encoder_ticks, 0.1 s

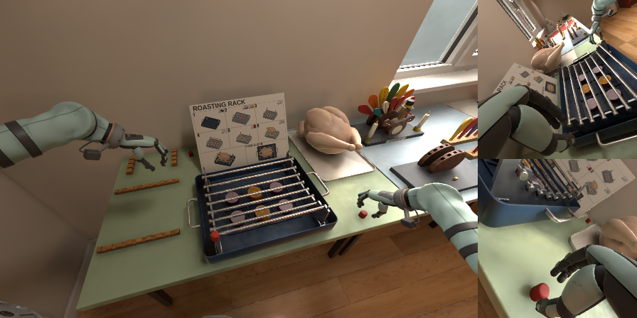R joints 42 42 -25 66 92 -69 -21, 590 -289 46, 0 0 -100, 70 71 0, 36, tips 13 15 105, 18 63 106, 4 64 105. L joints 18 96 -15 106 139 -58 -13, 438 365 254, -5 -19 -98, -76 64 -8, 18, tips 13 -24 105, 18 -54 105, 4 -54 106. Torso joints 256. Base. Head 16 37. Camera 135 25 628, 70 22 -68, 27 -96 -3
2521,2526,1769,2797,3092,1260,1814,36,13,15,105,18,63,106,4,64,105,2254,3142,1879,3253,3626,1384,1895,18,13,-24,105,18,-54,105,4,-54,106,256,0,0,2048,2228,2467

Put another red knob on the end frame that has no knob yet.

2520,2522,1768,2792,3088,1265,1809,36,13,15,105,18,64,106,4,64,105,2255,3141,1878,3253,3625,1383,1895,18,13,-24,105,18,-53,105,4,-54,106,256,0,0,2048,2227,2467
